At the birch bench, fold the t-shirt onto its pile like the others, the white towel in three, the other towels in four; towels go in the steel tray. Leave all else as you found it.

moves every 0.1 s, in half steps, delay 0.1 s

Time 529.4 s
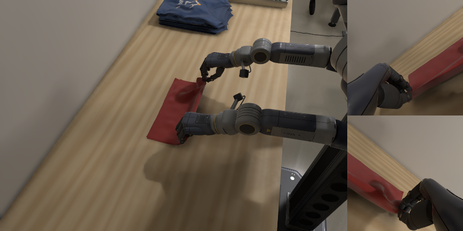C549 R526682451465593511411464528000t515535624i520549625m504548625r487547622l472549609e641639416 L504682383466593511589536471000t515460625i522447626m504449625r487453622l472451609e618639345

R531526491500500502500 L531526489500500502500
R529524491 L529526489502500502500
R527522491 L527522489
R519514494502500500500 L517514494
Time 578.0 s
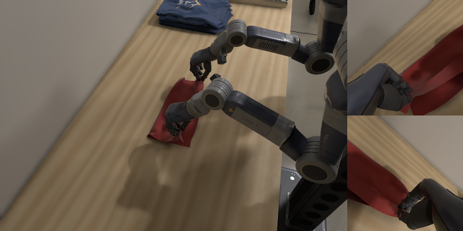C549 R519680452501600500404501529000t515535624i521549625m504550624r487547622l472549609e619649440 L498680391500600500593500464000t515463625i522449626m503449626r487453622l473451610e585649339

R525518493498502500500 L517518494
R523518493 L517518494
R521522494500500500500 L515520496
R517520496 L510518497
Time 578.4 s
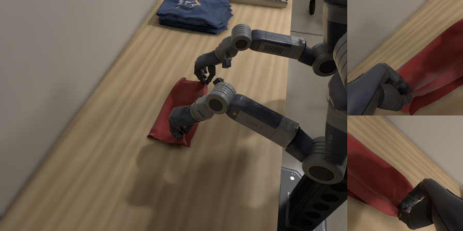C549 R523684450501600499404501529000t515535624i521549625m504550624r487547622l472549609e625648436 L501684390501600500594499465000t515463625i522449626m503449626r487453622l473451610e590649338

L506510499
hold
R502500500
hold
Rt500511497i499495498m500500499r500501500l500501501
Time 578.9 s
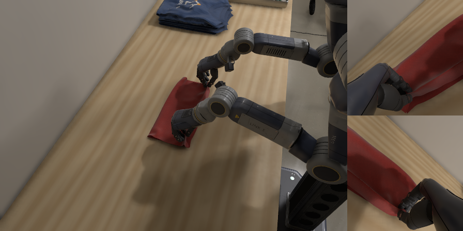C549 R525686450501600500404501529000t515535624i521549625m504550624r487547622l472549609e626648435 L502686390501600500594499465000t515463625i522449626m503449626r487453622l473451610e590649338

R500498500500500502500t500503499i500505501m500508501r500508501l498508502
Rt500491500i500517501m500518501r500517501l499518501
Rt500486500i500522501m500521501r499524500l501524500
Rt500485500i500521499r500518499
